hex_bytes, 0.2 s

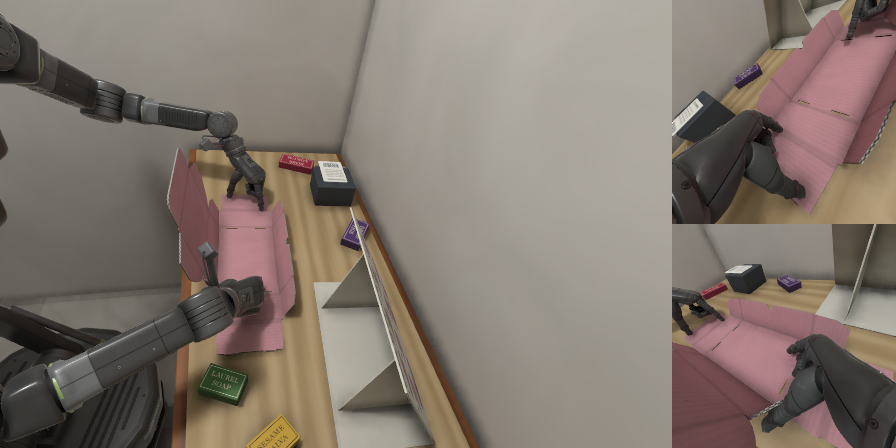R -102 670 519, -40 70 59, 89 12 45, 75, tips 12 -15 122, 15 106 124, 6 44 75, -10 41 67, -22 39 60. L -136 689 842, -6 99 -16, -94 0 35, 63, tips 14 7 124, 15 -98 126, 6 -44 74, -10 -41 66, -21 -39 60. Base. Camera 716, 12 65 75, 98 -19 0

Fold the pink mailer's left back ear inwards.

82F8518448718048745A68008008008008008008008008008008008008008008008008008008008008007FA800800800800800800800800800800800800800800800800800800
